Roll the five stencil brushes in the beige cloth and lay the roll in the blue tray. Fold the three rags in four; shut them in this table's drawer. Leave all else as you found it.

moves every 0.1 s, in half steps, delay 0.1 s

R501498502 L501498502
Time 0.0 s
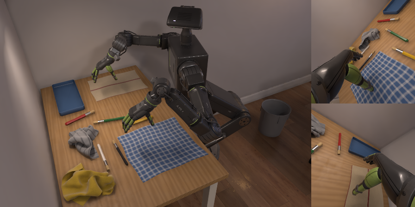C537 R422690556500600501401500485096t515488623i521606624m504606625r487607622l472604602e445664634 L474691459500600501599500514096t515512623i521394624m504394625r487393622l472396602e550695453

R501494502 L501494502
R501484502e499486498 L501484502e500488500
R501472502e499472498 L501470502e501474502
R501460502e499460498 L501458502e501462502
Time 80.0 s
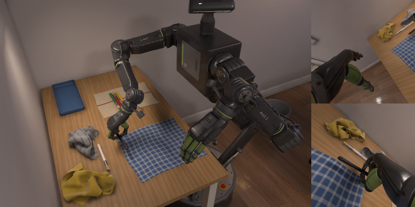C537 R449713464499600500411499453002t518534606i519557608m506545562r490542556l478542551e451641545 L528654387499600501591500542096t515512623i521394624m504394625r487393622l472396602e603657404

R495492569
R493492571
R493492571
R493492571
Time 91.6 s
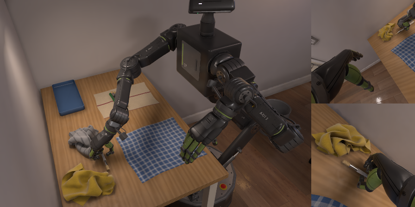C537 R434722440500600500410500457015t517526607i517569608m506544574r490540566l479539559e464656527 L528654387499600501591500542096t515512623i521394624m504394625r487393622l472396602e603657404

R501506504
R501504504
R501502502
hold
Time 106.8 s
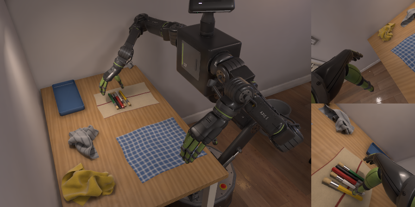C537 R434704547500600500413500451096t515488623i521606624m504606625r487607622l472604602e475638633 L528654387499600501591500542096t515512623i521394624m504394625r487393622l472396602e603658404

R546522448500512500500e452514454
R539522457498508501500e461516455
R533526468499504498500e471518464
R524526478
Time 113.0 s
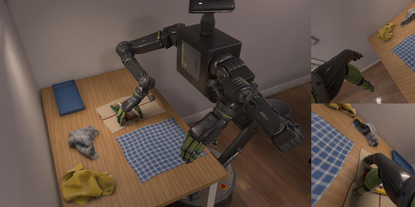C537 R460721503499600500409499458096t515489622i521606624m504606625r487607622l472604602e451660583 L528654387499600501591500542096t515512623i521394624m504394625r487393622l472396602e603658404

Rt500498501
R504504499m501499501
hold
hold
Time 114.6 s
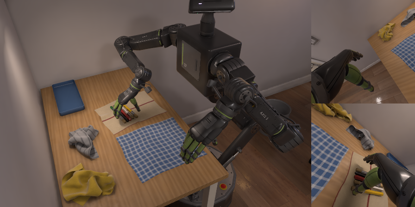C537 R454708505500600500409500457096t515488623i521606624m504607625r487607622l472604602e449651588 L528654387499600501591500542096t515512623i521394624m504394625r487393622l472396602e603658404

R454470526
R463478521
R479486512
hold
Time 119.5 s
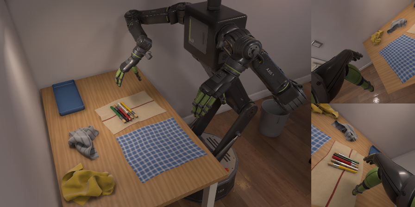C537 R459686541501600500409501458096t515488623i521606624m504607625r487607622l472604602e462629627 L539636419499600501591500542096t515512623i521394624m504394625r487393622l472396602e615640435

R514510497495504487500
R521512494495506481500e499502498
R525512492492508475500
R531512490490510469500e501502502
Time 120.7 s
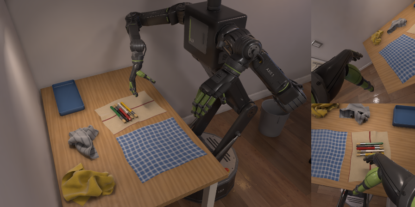C537 R481688528565567464425564482096t515488623i521606624m504607625r487607622l472604602e463634627 L539636419499600501591500542096t515512623i521394624m504394625r487393622l472396602e615640435

R520460458480544433500e504512505
R508450454481548430500e504512505
R492442452482552426500e503510503
R475438452480556422500e504510505
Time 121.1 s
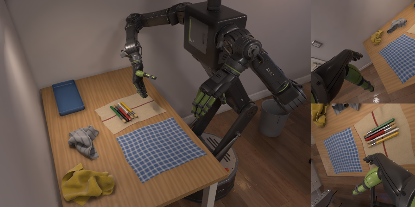C537 R485678517571524433462592492096t515488623i521606624m504607625r487607622l472604602e464636628 L539636419499600501591500542096t515512623i521394624m504394625r487393622l472396602e615640435

R455438455481560419500e507516506
R435440461483562419500e507516506
R417444468484562416500e506514504
R399452477484564414500e506514504
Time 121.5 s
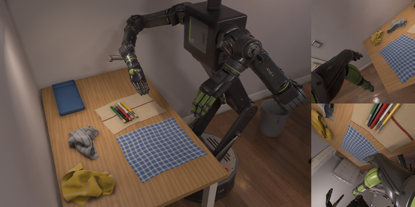C537 R472663506534480408516598485096t515488623i521606624m504607625r487607622l472604602e465639629 L539636419499600501591500542096t515512623i521394624m504394625r487393622l472396602e615640435

R385458487484566414500e506514504
R380472500484564414500e505514502
R375486510482564415500e504514500
R373502522484566414500e506518498
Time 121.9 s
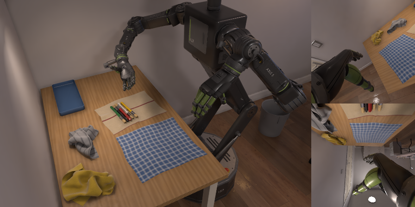C537 R448656503479467408554574461096t515488623i521606624m504607625r487607622l472604602e466641629 L539636419499600501591500542096t515512623i521394624m504394625r487393622l472396602e615640435

R378518533484564416500e506516498
R386534543484562416500
R397552551487560417500
R412562556488558419500
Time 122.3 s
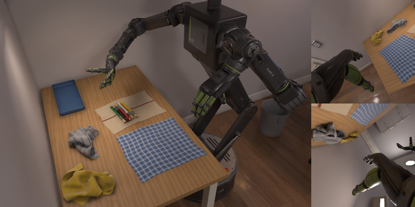C537 R419661509425491435561529426096t515488623i521606624m504607625r487607622l472604602e467643629 L539636419499600501591500542096t515512623i521394624m504394625r487393622l472396602e615640435

R430568557488556421500e505516496
R452570553490552425500e504518494
R474570542493546428500e502516489
R492562529495540433500e500514483
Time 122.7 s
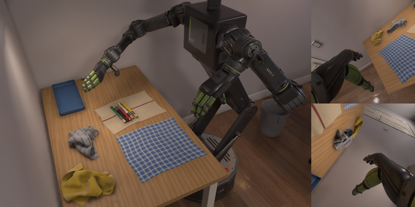C537 R402679523414543472527492404096t515488623i521606624m504607625r487607622l472604602e467647628 L539636419500600501591500542096t515512623i521394624m504394625r487393622l472396602e615640435

R508552514498532441500e500514478
R517542504502526444500e498510473
R522534502503522447500e495508472
R523526504504520449500e494504474
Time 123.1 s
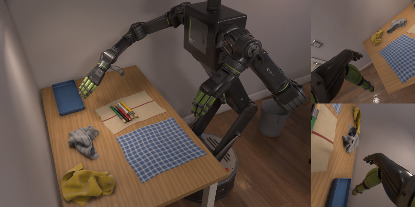C537 R405692526437577490499486401096t515488623i521606624m504607625r487607622l472604602e467649622 L539636419499600501591500542096t515512623i521394624m504394625r487393622l472396602e615640435

R523522508502520450500e496502478
R518514512501520452500e497500482
R517512515500518457500
R515508516500516461500
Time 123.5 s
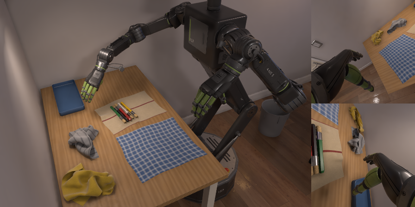C537 R410697528464593498482491402096t515488623i521606624m504607625r487607622l472604602e466650619 L539636419499600501591500542096t515512623i521394624m504394625r487393622l472396602e615640435

R514502514500514466500
R513500512499512470500
R511500511499510475500
R508498510499508481500
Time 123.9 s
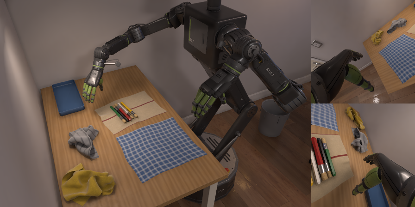C537 R414699530489599500470497405096t515488623i521606624m504607625r487607622l472604602e466649617 L539636419499600501591500542096t515512623i521394624m504394625r487393622l472396602e615640435

R507496508499506487500
R504498505500504494500
hold
hold
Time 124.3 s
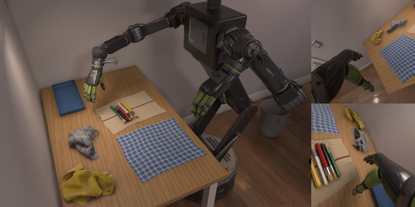C537 R415699532500600500466500406096t515488623i521606624m504607625r487607622l472604602e465649617 L539636419499600501591500542096t515512623i521394624m504394625r487393622l472396602e615640435

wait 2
L499502503
L494508500503498501500
L489516498507496502500e492514501
L485524495510496503500e488520503
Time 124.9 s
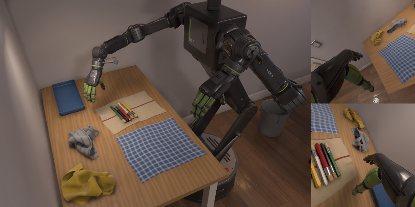C537 R415699532500600500466500406096t515488623i521606624m504607625r487607622l472604602e465649617 L538638418499600502591500542096t515512623i521394624m504394625r487393622l472396602e614642436

L478532494510496503500e486524503
L473540496510496505500e483528505
L464546497512496504500e478532504
L457552500514496503500e472536505
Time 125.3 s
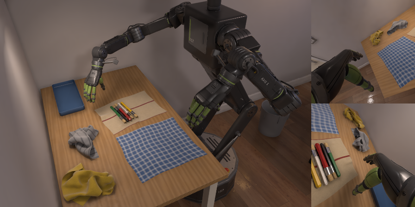C537 R415699532500600500466500406096t515488623i521606624m504607625r487607622l472604602e465649617 L533646417497599511589498545096t515512623i521394624m504394625r487393622l472396602e611647436

L448558505514496503500e468538506
L440564511514496503500e462540508
L432568518514498503500e456542509
L425570527514500503500e450540509
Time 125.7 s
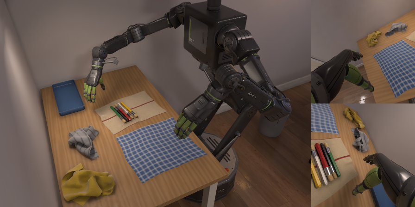C537 R415699532500600500466500406096t515488623i521606624m504607625r487607622l472604602e465649617 L521660419495598522588494547096t515512623i521394624m504394625r487393622l472396602e602656438

L418570536513504501500e444540511
L411568548511506500500
L403566559507508502500
L400562569504510500500e429530515
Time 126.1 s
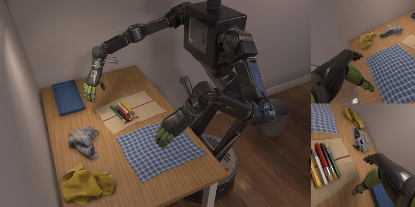C537 R415699532500600500466500406096t515488623i521606624m504607625r487607622l472604602e465649617 L502675427496595531590490543096t515512623i521394624m504394625r487393622l472396602e589663440

L401556577502512499500e426522514
L402550584498512501500e424516515
L404544589494516502500e423510517
L410536593492518501500e423504517
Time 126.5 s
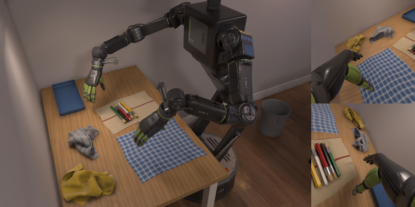C537 R415699532500600500466500406096t515488623i521606624m504607625r487607622l472604602e465649617 L481687444500595531593489534096t515512623i521394624m504394625r487393622l472396602e573667443

L416530593490518502500e426500518
L424526592486518503500e428496519
L434520588484518504500e432492518
L440516583484518504500e436488518
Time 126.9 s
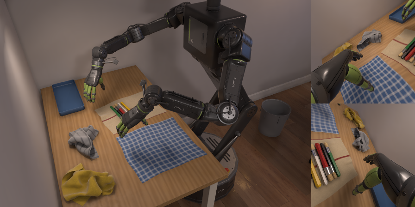C537 R415699532500600500466500406096t515488623i521606624m504607625r487607622l472604602e465649617 L465694461503597524597491523096t515512623i521394624m504394625r487393622l472396602e561666446

L448512576484518504500e443486518
L455508567485516506500e449484518
R503498501 L464508557485514506500e456484515
L471506548485514506500e460484513
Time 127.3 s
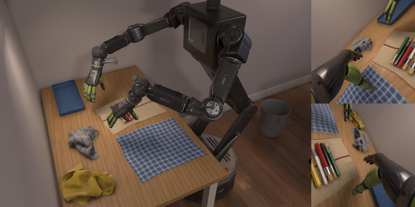C537 R415699532500600500466500406096t515488623i521606624m504607625r487607622l472604602e465649617 L454697477503599512599495510096t515512623i521394624m504394625r487393622l472396602e548663450

L479504538486512503500e468486512
L483500533491510504500e472488511
L487500522493506503500e481492507
L494500513494504502500e487496505
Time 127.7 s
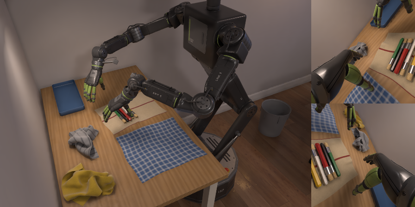C537 R415699532500600500466500406096t515488623i521606624m504607625r487607622l472604602e465649617 L448699486501600502600499501096t515512623i521394624m504394625r487393622l472396602e540660453

hold
hold
L503498501
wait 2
L502498499
